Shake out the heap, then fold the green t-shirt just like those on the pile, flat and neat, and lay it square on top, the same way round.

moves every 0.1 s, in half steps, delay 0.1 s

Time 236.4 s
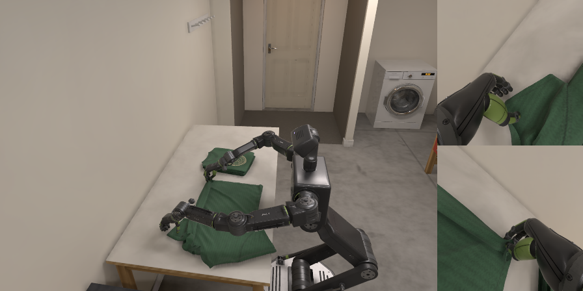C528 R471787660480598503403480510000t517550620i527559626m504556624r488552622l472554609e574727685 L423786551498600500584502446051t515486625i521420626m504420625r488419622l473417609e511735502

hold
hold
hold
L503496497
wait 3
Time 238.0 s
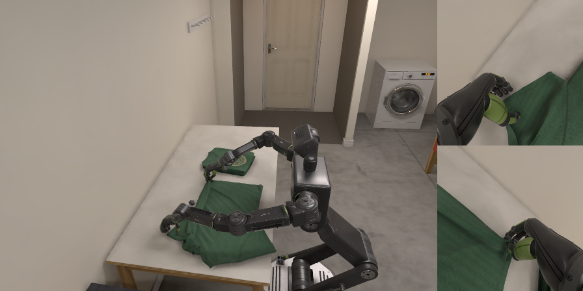C528 R471787660480598503403480510000t517550620i527559626m504556624r488552622l472554609e574727685 L423789551498600501584502446051t515487625i521420626m504420625r488419622l473417609e511735502

hold
L502498499
hold
Lt500499500
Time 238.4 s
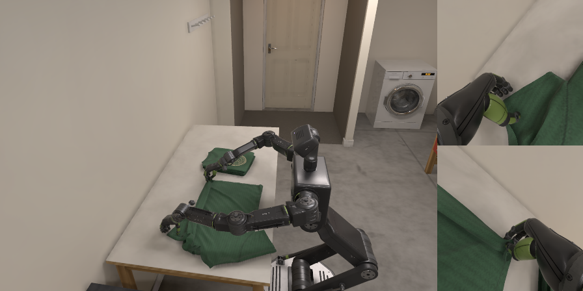C528 R472787660480598503403480510000t517550620i527559626m504556624r488552622l472554609e574727685 L423789551499600500584501446051t515487625i521420626m504420625r488419622l473417609e511735503

L503498497
hold
hold
L505498496i500501500r500503500l500504500
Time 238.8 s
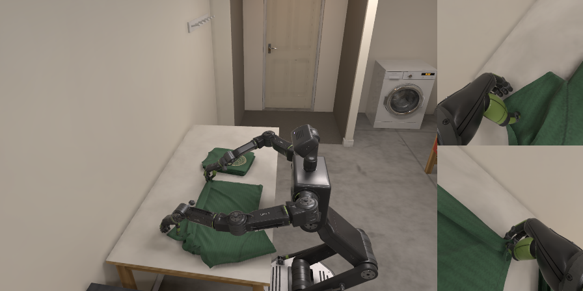C528 R472787660480598503403480510000t517550620i527559626m504556624r488552622l472554609e574727685 L423789551498600500584502446051t515486625i521420626m504420625r488419622l473417609e511735502

L507498495t500493499i500504499m500502499r500506500l500506500
L507500495t500496500i500504500m500504500r500504500l500503500
L507498495t500490499i500505500m500503500r500504500l500504500
Lt500498500m500504500l500502500
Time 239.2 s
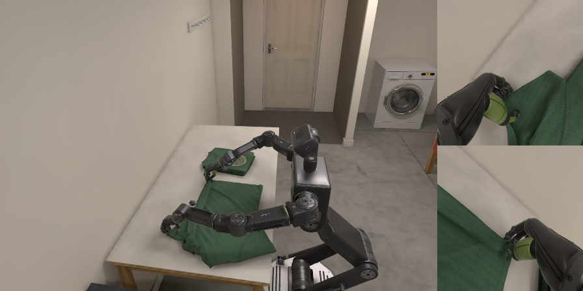C528 R472786660480598503403480510000t517550620i527559626m504556624r488552622l472554609e574727685 L423789550498600500584502446044t515482624i521424625m504423625r488424622l473422609e511736501

L505498496t501490499i500506499r500505500l500505500
L507498497t502478494i500513497m500507498r500505500l500505500
L507498497t503466488i500519495m500510498r500505500
L505498496t503471489i500517496m500511498r500504500l500504500
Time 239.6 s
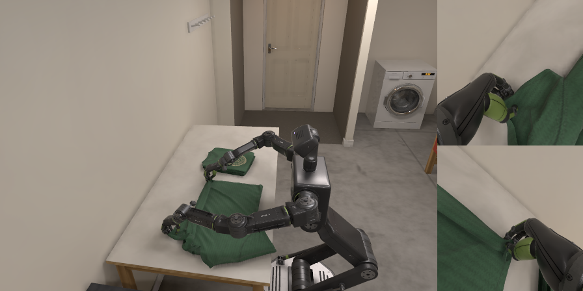C528 R471787660480598503403480510000t517550620i527559626m504556624r488552622l472554609e574727685 L424789549498600500584502446018t516465621i521435624m504428624r488430622l473428609e511736499

L505498496t501485494m500508498r500505500l500505500
L507498495t500494499m500505500r500506500l500506500
L507498495t500499501i499508498r500506500l500506500
L507496497t499502502i499507499r500505500l500505500
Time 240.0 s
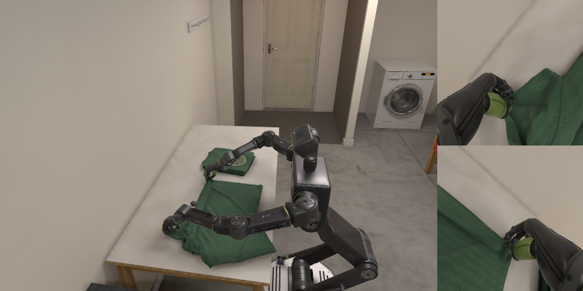C528 R471787660480598503403480510000t517550620i527559626m504556624r488552622l472554609e574727685 L425789549498600500584502446000t517452617i521439624m504438623r488436622l472434609e511736497

L506496498t499503502m500501501r500504500l500504500
L505498496t500503502i500506499r500503500l500503500
L507498495t500499500i500506498m500502500r500503500l500503500
L507498495t501495499i500507498m500503500
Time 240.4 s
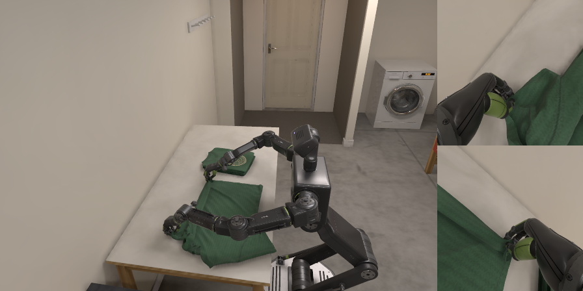C528 R472787660480598503403480510000t517550620i527559626m504556624r488552622l472554609e574727685 L426789549498600500584502446000t516456620i521442624m504439624r488441622l472439609e512736496

L507498495t501491497i500509497m500504499r500502500l500502500
Lt502483492i499513495m500506498r500502500
L506500498t502481490i499516494m500506498r500502500l500502500
L507498495t503479489i499517493m500506498r500502500
